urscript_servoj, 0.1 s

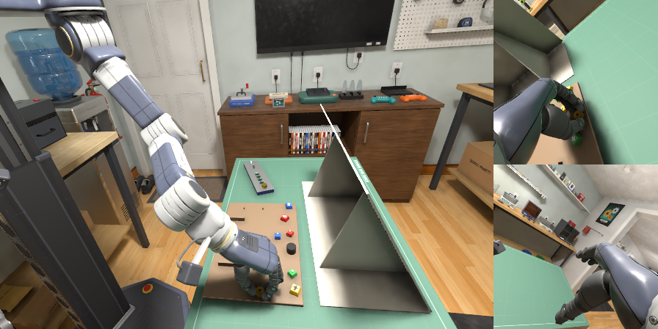R joints 59 96 -135 128 -23 -74 127, 485 -238 250, 64 -4 -77, 76 -6 64, 96, tips 15 -12 123, 21 106 124, 4 106 125, -13 107 122, -28 104 102. L joints -7 42 -45 53 -7 -71 72, 601 27 23, 0 0 -100, -92 -40 0, 7, tips 14 -35 124, 24 -58 125, 7 -58 125, -10 -40 61, -21 -39 55. Torso joints 689. Base. Camera 734 -234 471, -40 77 -49, 90 43 -7
servoj([1.0376, 1.6785, -2.3615, 2.2343, -0.3981, -1.2896, 2.2139]) # right
rq_move(0) # right
set_thumb([0.015, -0.012, 0.123]) # right
set_index([0.021, 0.106, 0.124]) # right
set_middle([0.004, 0.106, 0.125]) # right
set_ring([-0.013, 0.107, 0.122]) # right
set_little([-0.028, 0.104, 0.102]) # right
servoj([-0.1189, 0.7303, -0.7908, 0.9191, -0.1174, -1.2461, 1.2575]) # left
rq_move(235) # left
set_thumb([0.014, -0.035, 0.124]) # left
set_index([0.024, -0.058, 0.125]) # left
set_middle([0.007, -0.058, 0.125]) # left
set_ring([-0.010, -0.040, 0.061]) # left
set_little([-0.021, -0.039, 0.055]) # left
set_torso([0.689])
set_base([0.000, 0.000, 0.0000])

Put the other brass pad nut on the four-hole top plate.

servoj([-0.1118, 0.7278, -0.7898, 0.9395, -0.1185, -1.2619, 1.2494]) # left
rq_move(255) # left
set_thumb([0.016, -0.048, 0.120]) # left
set_index([0.022, -0.052, 0.123]) # left
set_middle([0.006, -0.053, 0.122]) # left
set_ring([-0.010, -0.040, 0.058]) # left
set_little([-0.021, -0.039, 0.054]) # left
set_base([0.000, 0.000, 0.0001])
